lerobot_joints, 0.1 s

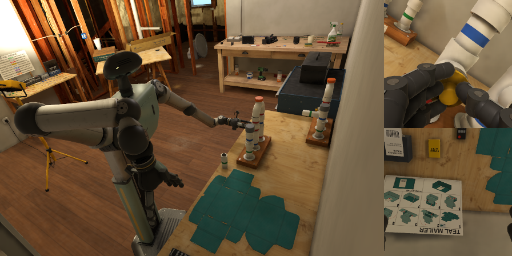R joints 11 135 -1 108 -74 42 31, 404 -497 545, 16 -1 -99, 14 99 1, 126, tips 0 -75 145, 23 74 147, 0 74 147, -23 74 147. L joints 28 42 -78 18 65 37 -131, 627 539 132, 95 -31 0, -27 -82 50, 12, tips 0 17 145, 23 -3 145, 0 -12 147, -23 -7 147. Torso joints 854. Base. Camera 665 -900 1102, -27 79 -55, 96 24 -13
{"right_j1.pos": 11.0, "right_j2.pos": 135.5, "right_j3.pos": -1.0, "right_j4.pos": 107.7, "right_j5.pos": -74.2, "right_j6.pos": 42.3, "right_j7.pos": 30.7, "right_grip.pos": 100, "right_thumb_x.pos": 0.0, "right_thumb_y.pos": -75.3, "right_thumb_z.pos": 145.1, "right_index_x.pos": 23.0, "right_index_y.pos": 73.7, "right_index_z.pos": 146.7, "right_middle_x.pos": 0.0, "right_middle_y.pos": 73.7, "right_middle_z.pos": 146.7, "right_ring_x.pos": -23.0, "right_ring_y.pos": 73.7, "right_ring_z.pos": 146.7, "left_j1.pos": 27.9, "left_j2.pos": 42.0, "left_j3.pos": -78.5, "left_j4.pos": 18.4, "left_j5.pos": 65.4, "left_j6.pos": 37.5, "left_j7.pos": -131.0, "left_grip.pos": 9, "left_thumb_x.pos": 0.0, "left_thumb_y.pos": 17.2, "left_thumb_z.pos": 145.0, "left_index_x.pos": 23.0, "left_index_y.pos": -3.0, "left_index_z.pos": 144.5, "left_middle_x.pos": 0.0, "left_middle_y.pos": -12.3, "left_middle_z.pos": 146.6, "left_ring_x.pos": -23.0, "left_ring_y.pos": -7.4, "left_ring_z.pos": 146.6, "t1.pos": 854.0, "forward.pos": 0.0, "left.pos": 0.0, "turn_left.pos": 0.0}

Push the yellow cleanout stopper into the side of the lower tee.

{"right_j1.pos": 11.0, "right_j2.pos": 135.5, "right_j3.pos": -1.1, "right_j4.pos": 107.7, "right_j5.pos": -74.2, "right_j6.pos": 42.3, "right_j7.pos": 30.7, "right_grip.pos": 100, "right_thumb_x.pos": 0.0, "right_thumb_y.pos": -75.3, "right_thumb_z.pos": 145.1, "right_index_x.pos": 23.0, "right_index_y.pos": 73.6, "right_index_z.pos": 146.8, "right_middle_x.pos": 0.0, "right_middle_y.pos": 73.6, "right_middle_z.pos": 146.8, "right_ring_x.pos": -23.0, "right_ring_y.pos": 73.6, "right_ring_z.pos": 146.8, "left_j1.pos": 28.4, "left_j2.pos": 41.5, "left_j3.pos": -77.9, "left_j4.pos": 18.1, "left_j5.pos": 64.4, "left_j6.pos": 38.0, "left_j7.pos": -131.7, "left_grip.pos": 0, "left_thumb_x.pos": 0.0, "left_thumb_y.pos": 9.8, "left_thumb_z.pos": 142.7, "left_index_x.pos": 23.0, "left_index_y.pos": -2.9, "left_index_z.pos": 144.9, "left_middle_x.pos": 0.0, "left_middle_y.pos": -2.3, "left_middle_z.pos": 142.6, "left_ring_x.pos": -23.0, "left_ring_y.pos": -4.3, "left_ring_z.pos": 145.4, "t1.pos": 854.0, "forward.pos": 0.0, "left.pos": 0.0, "turn_left.pos": 0.0}
